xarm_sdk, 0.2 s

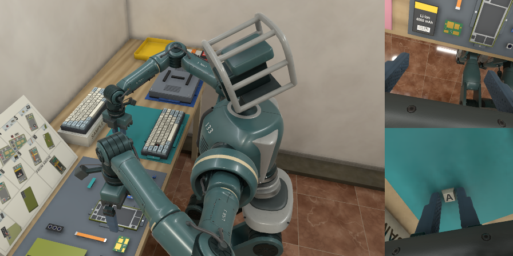R 507 -105 18, 0 0 -100, -98 22 0, 24. L 289 344 205, 0 0 -100, 0 -100 0, 110. Base. Camera 35 795 887, 14 -76 -64, -97 -22 4
right.set_servo_cartesian([507.4, -105.3, 17.6, 180.0, 0.1, -102.6])
right.set_gripper_position(185)
left.set_servo_cartesian([289.0, 344.0, 204.9, 180.0, -0.1, 0.0])
left.set_gripper_position(850)
base.move(0.0, 0.0, 0.0)

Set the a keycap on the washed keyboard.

right.set_servo_cartesian([507.4, -105.1, 11.8, 180.0, 0.2, -102.9])
left.set_servo_cartesian([288.9, 344.1, 204.7, 179.9, -0.1, 0.0])
base.move(0.0, -0.1, 0.0)
